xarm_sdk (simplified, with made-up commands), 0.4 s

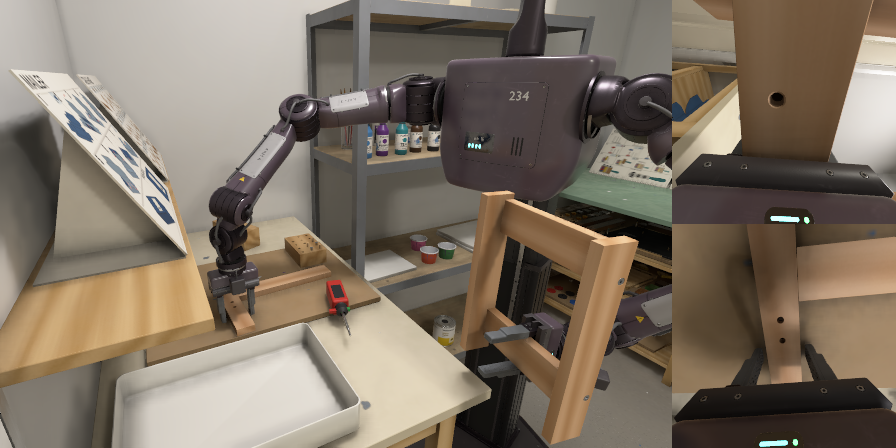R 527 -420 32, 0 -1 -100, -96 28 0, 60. L 362 134 128, 86 -50 4, -4 1 100, 59. Base. Camera 924 321 574, -66 -66 -36, -70 71 -1
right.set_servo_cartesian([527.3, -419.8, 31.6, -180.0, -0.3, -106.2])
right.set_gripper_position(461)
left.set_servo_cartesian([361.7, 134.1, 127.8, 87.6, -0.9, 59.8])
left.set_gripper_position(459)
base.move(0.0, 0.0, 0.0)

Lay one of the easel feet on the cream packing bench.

right.set_servo_cartesian([527.1, -419.8, 31.6, -180.0, -0.3, -106.2])
right.set_gripper_position(175)
left.set_servo_cartesian([361.8, 134.0, 128.8, 88.0, -1.1, 59.8])
left.set_gripper_position(381)
